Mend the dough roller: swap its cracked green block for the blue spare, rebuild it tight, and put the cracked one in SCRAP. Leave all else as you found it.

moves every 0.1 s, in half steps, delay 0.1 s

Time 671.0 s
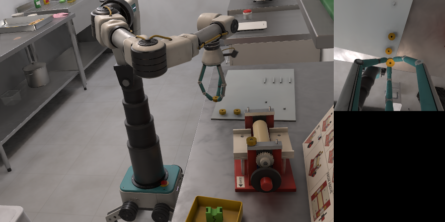C527 R524659571501600501449501414021t500487698i515510699m484509699e473586501

R462444381499466502500
R471446377499466502500e381472466
R481448374499466502500t499513496i480491493e390476475
R491452374499466502500e404480482
R501454373497468501500e426484489
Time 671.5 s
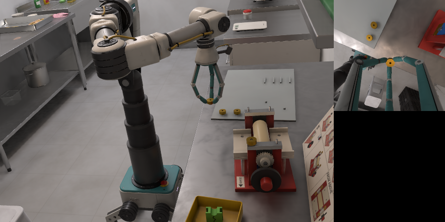C527 R517647542500600501474501403021t500487698i515510699m484509699e444579492

R509456371498468499500
R519458371498468499500
R526460371500468500500
R532462372499470502500
R540466375497470501500
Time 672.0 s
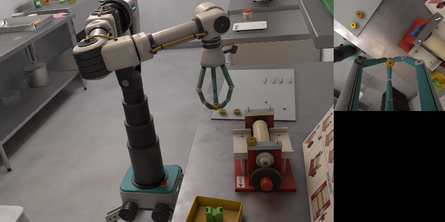C527 R521640517500600501495501400021t500487698i515510699m484509699e436578491

R546468377498470499500
R552470379498470499500
R557472379498470499500
R562476382498472499500t499512496i481491493m523489491
R565480385498472499500e576484512
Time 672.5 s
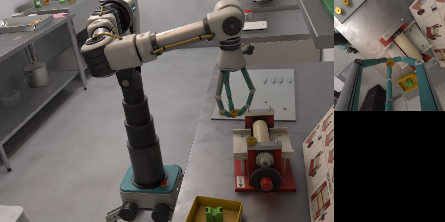C527 R531634490500600501516501401021t500487698i515510699m484509699e442577492

R570482388498470499500
R574486388497470498500
R574494396496470499500t499512496
R569500407497470498500t499512496
R551510431496472499500t499512496
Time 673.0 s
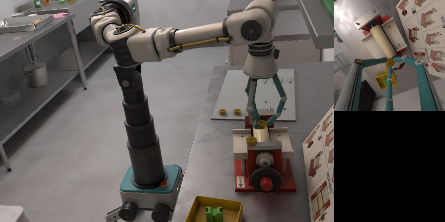C527 R548632464500600502538502408021t500487698i515510699m484509699e466573498

R534516456497476498500t499512496
R516512479t499512496
Rt499512496
Rt499512496
R498498503t499512496m524488490
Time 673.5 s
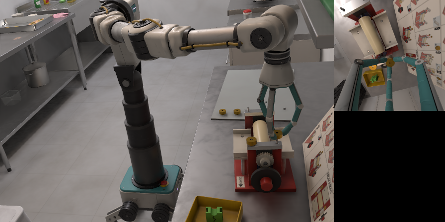C527 R553635458500600501548500412021t500487698i515510699m484509699e475572502

Rt499512496i481492493
Rt499512496
R497500505t499512496
R498504506t499512496
R498508506t499512496
R498512506t499512496
R497510505t499512496
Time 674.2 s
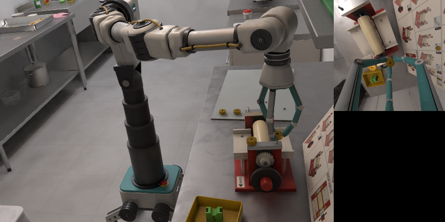C527 R553636458500600500548500412021t500487698i515510699m484509699e474573502

R497506505t499512497
Rt499511497
hold
Rt499511497
Rt499511497
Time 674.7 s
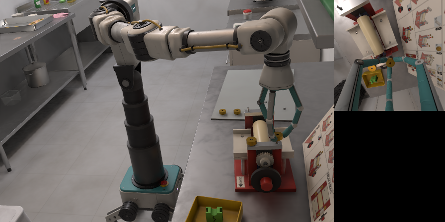C527 R553636458501600500548500412021t500487699i515511699m484510699e474573502

Rt499511496
R498500503t499511496
R497494505t499511496
Rt499511497
R496496507
R496498507
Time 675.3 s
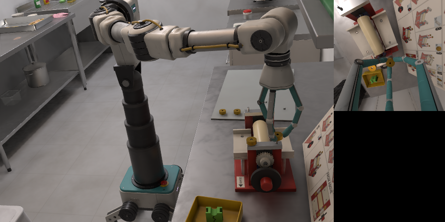C527 R553636458500600500548500412021t500487698i515511699m484510699e474573502

R496502507t499512496
R497502505t499512496m524489490
R497504505
hold
hold
